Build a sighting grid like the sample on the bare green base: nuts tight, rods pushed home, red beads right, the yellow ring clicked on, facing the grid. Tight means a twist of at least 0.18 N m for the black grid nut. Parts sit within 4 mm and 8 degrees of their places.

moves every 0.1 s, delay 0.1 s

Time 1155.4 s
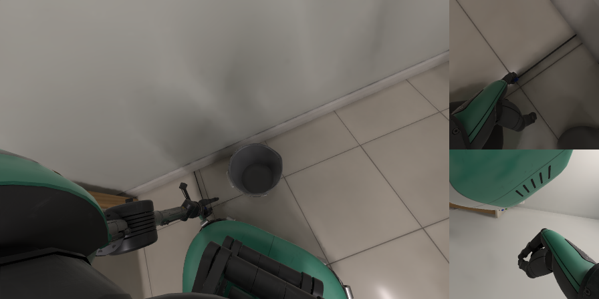C566 R522454285447550568417487446000t514538623i518549625m506544568r490541560l479540555e582511262 L442729271566569528565428525096t524475625i526357597m505360614r490467567l474469562e433595249 E526543

Lm503505503
Lm503498497
Lm503494494
Lm504494494
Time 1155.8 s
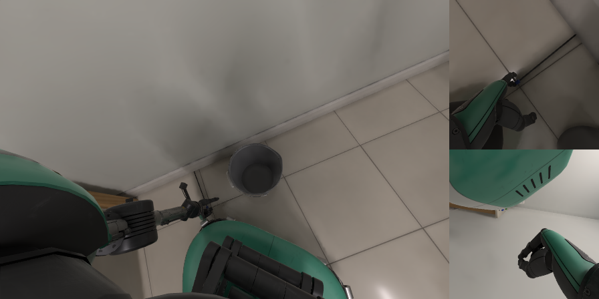C566 R522454285447550568417487446000t514538623i519549625m506544568r490541560l479540555e582511262 L442729271566569528565428525096t524475625i526357597m504366619r490467567l474469562e433595249 E526543

Lm505494493
Lm505494493
Lm506495495
Lm506498500
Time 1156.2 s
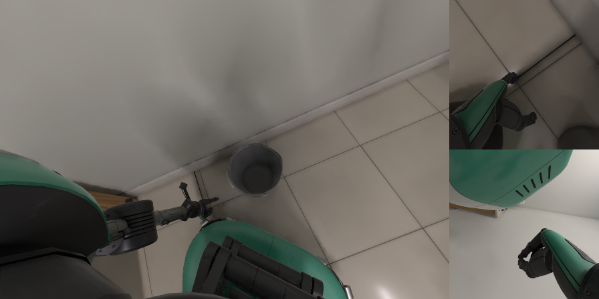C566 R522454285447550568417487446000t514538623i519549625m506544568r490541560l479540555e582511262 L442729271566569528565428524096t524475625i526357597m504358610r490467567l474469562e433595249 E526543

Lm506506507
Lm506506507
Lm506507507
Lm506509507
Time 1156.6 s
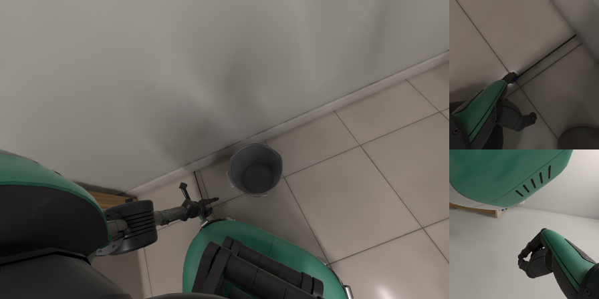C566 R522454285447550568417487446000t514538623i519549625m506544568r490541560l479540555e582511262 L442729271566569528565428525096t524475625i526357597m504359613r490467567l474469562e433595249 E526543

hold
Lm506506503
Ri499502500 Lm506497496
Lm506494494
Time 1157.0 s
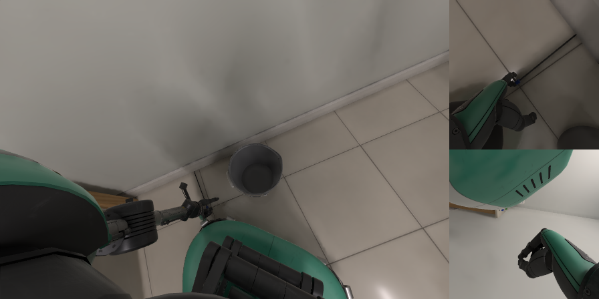C566 R522454285447550568417487446000t514538623i519549625m506544568r490541560l479540555e582511262 L442729271566569528565428525096t524475625i526357597m505368620r490467567l474469562e433595249 E526543

Lm505493493
Lm505491491
Ri500502500 Lm504490491
Ri500502500 Lm504493495
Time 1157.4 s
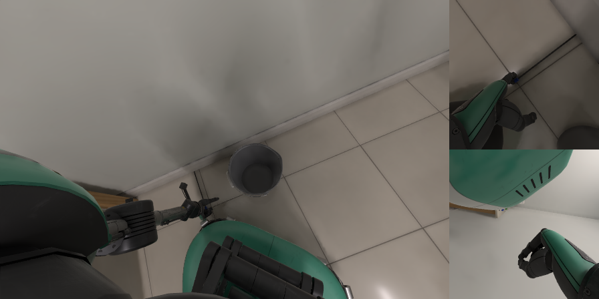C566 R522454285447550568417487446000t514538623i518549625m506544568r490541560l479540555e582511262 L442729271566569528565428525096t524475625i526357597m505360612r490467567l474469562e433595249 E526543

Ri500502500 Lm504502504
Ri500502500 Lm504505507
Ri500502500 Lm504506507
Ri500502500 Lm504508507
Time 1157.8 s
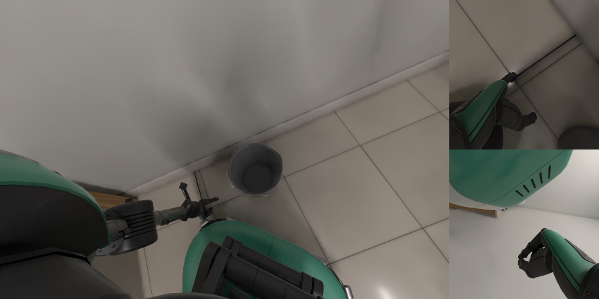C566 R522454285447550568417487446000t514538623i518549625m506544568r490541560l479540555e582511262 L442729271566569528565428525096t524475625i526357597m504355610r490467567l474469562e433595249 E526543

Ri500502500
Ri500502500
Ri500502500
Ri500502500
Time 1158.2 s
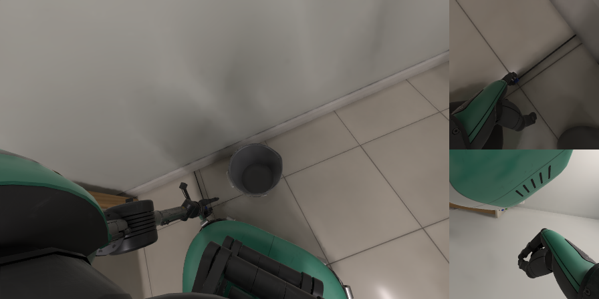C566 R522454285447550568417487446000t514538623i518549625m506544568r490541560l479540555e582511262 L442729271566569528565428525096t524475625i526357597m504363617r490467567l474469562e433595249 E526543

Ri500502500
Ri500502500
Ri500502500 L499498503500501500500
Ri500502500 L499497503
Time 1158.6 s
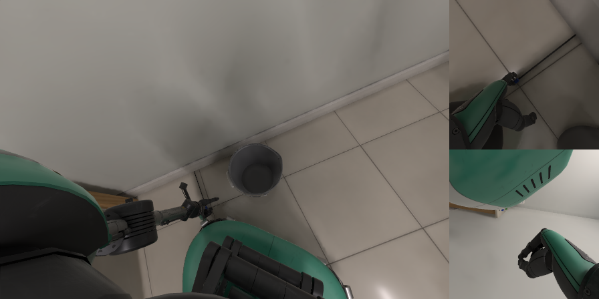C566 R522454285447550568417487446000t514538623i518549625m506544568r490541560l479540555e582511262 L442729271566569528565428525096t524475625i526357597m504363617r490467567l474469562e433595249 E526543

Ri500502500 L499496503500501500500
Ri500502500 L500495504500501500500
Ri500502500 L499495504499501499500
L498494504498501499500
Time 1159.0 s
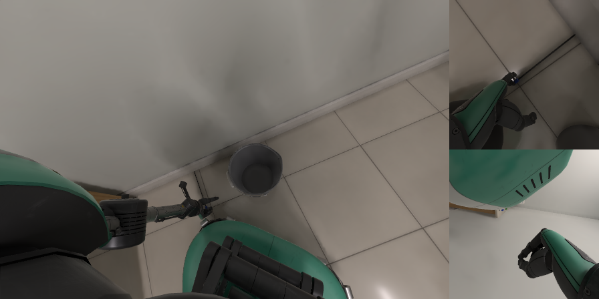C566 R522454285447550568417487446000t514538623i518549625m506544568r490541560l479540555e582511262 L443728272567569527564428526096t524475625i526357597m503363617r490467567l474469562e428594251 E526543

L498494503
L498494503499501500500
L498495503499501500500
hold
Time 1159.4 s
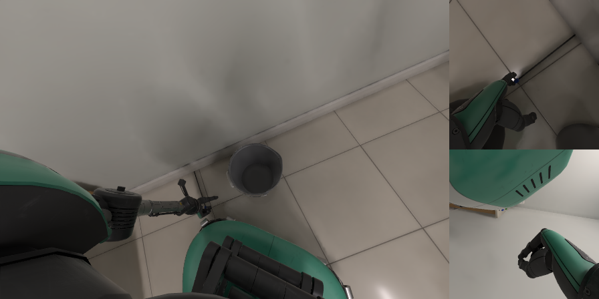C566 R522454285447550568417487446000t514538623i518549625m506544568r490541560l479540555e582511262 L442726272568569525563428528096t524475625i526357597m503363617r490467567l474469562e424592255 E526543

L499498502500501500500
hold
hold
L497499502501500500500
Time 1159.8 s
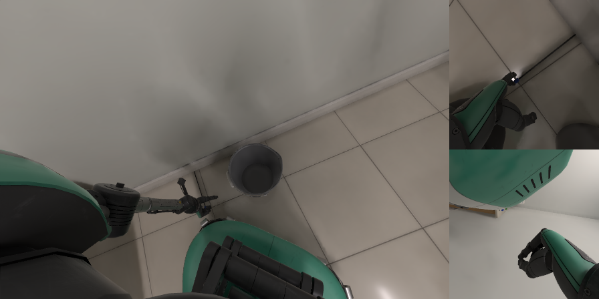C566 R522454285447550568417487446000t514538623i518549625m506544568r490541560l479540555e582511262 L442725272568569524563428529096t524475625i526357597m504363617r490467567l474469562e423591257 E526543

L496499503500498500500
L494499503499498500500
L495499503500498499500
L494499502500498499500
